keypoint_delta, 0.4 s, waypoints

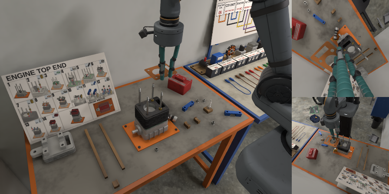R 83 416 637, 1 100 -1, 51 -1 -86, 29. Base. Camera 684, 1 65 76, 100 -2 0

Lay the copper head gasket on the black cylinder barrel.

R466509396513500475483501525
